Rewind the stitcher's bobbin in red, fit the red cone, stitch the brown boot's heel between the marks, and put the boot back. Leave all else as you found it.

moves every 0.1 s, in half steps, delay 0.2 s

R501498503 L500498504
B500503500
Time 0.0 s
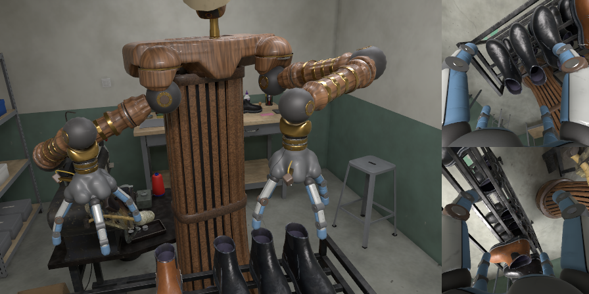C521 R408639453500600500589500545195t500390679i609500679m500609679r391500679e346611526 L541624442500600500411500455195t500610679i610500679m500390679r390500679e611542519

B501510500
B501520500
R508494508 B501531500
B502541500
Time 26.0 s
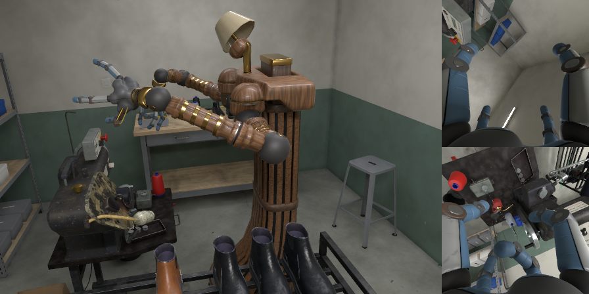C521 R388640705463588471432453444039t500415679i552500679m500474613r448500679e433597826 L388565561418500557444504418195t500610679i610500679m500390679r390500679e541608518

R503540503e499544497 L503538503e494542500
R503534503e499540497 L503534503e494538500
R501526503e497532497 L502526505e494530500
R501518503e497522497 L502516505e494520500
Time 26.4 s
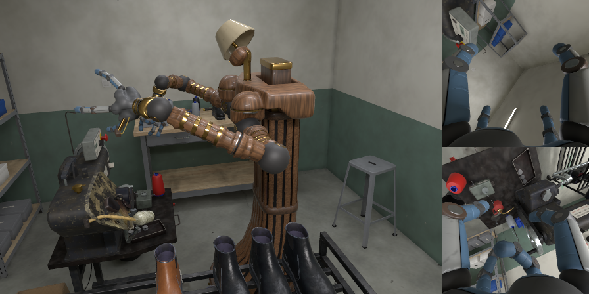C521 R388649705463588470432453444039t500415679i552500679m500474613r448500679e433606826 L388574561418500557444504418195t500610679i610500679m500390679r390500679e541617518

L503506503
hold
hold
hold
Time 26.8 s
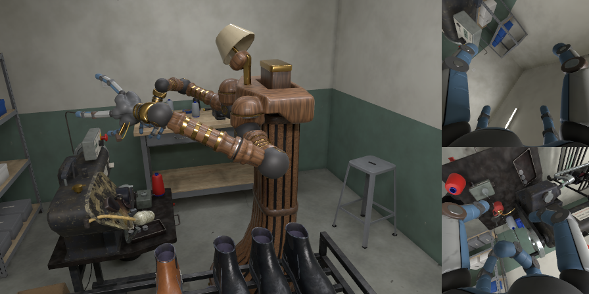C521 R388652705463588470432453444039t500415679i552500679m500474613r448500679e433611826 L388577561417500556444504418195t500610679i610500679m500390679r390500679e541622518

hold
R465522507496500505500
R427542513492500508500
R411552517492498510500e498566510
R411550517491498511500e501562509
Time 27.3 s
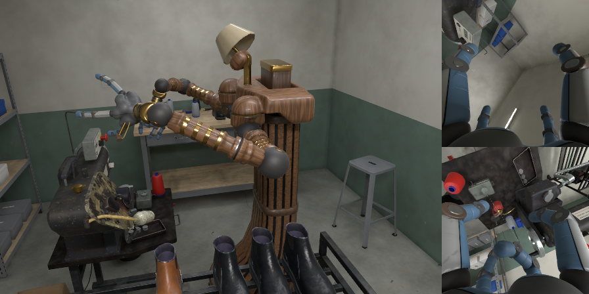C521 R385654705462587470432451445039t500415679i552500679m500474613r448500679e433613827 L389577561418500557444504418195t500610679i610500679m500390679r390500679e541622518

R413550516491500511500e501558507
R413548516491500511500 L506498502
R411548515491500511500
R411548515491500511500e497558497
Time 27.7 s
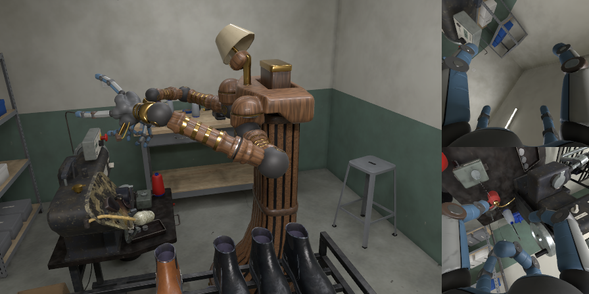C521 R365665708457583464436444447039t500415679i552500679m500474613r448500679e433626829 L388577561417500557444504418195t500610679i610500679m500390679r390500679e541622518

R411550515491500511500
R411548515491500511500
R413550516491500511500e492558484
R413550516493500512500e492550484
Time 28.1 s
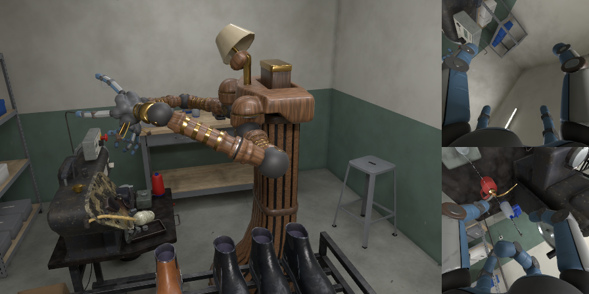C521 R346675711452577459441436451039t500415679i552500679m500474613r448500679e433639828 L388577561417500557444504418195t500610679i610500679m500390679r390500679e541622518

R413550511492500514500e490552478
R415550506491500511500e487554473
R422556494492500508500e476546459
R428560481e469538450
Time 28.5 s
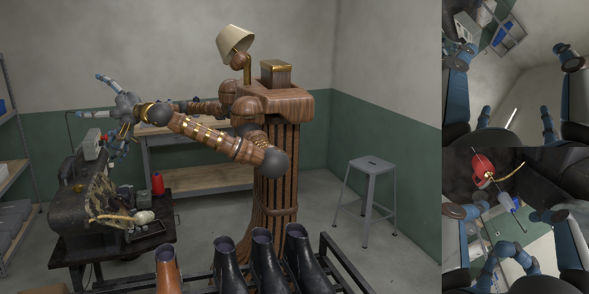C521 R326686713446571454446429454039t500415679i552500679m500474613r448500679e431650825 L388577561417500556444504418195t500610679i610500679m500390679r390500679e541622518

R432562465498502504500e461534438
R435564458e458530430
R439566455e459528427
R439566453e460528420
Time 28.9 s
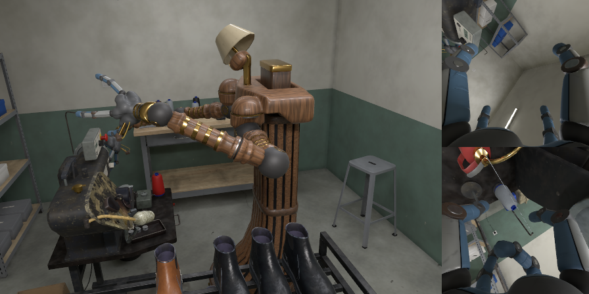C521 R309699709445567451449426456039t500415679i552500679m500474613r448500679e425659815 L388577561417500556444504418195t500610679i610500679m500390679r390500679e541622518

R439566453e461526417
R442564456e464524415
R453556463e473518426
R466542473e481518438
